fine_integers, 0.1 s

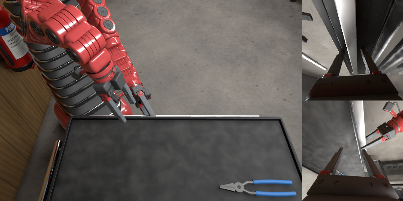R 717 -141 184, 31 15 -94, -44 90 0, 61. L 740 -63 64, 95 -31 0, 0 0 -100, 52. Camera 1066 -356 745, -46 41 -79, 69 72 -3
71670,-14148,18368,-6371,27278,1076,6056,74041,-6303,6439,-10408,14398,-14415,5176

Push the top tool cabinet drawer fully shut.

71678,-14100,18352,-6370,27280,1082,6056,73896,-5966,6247,-10422,14395,-14395,5176
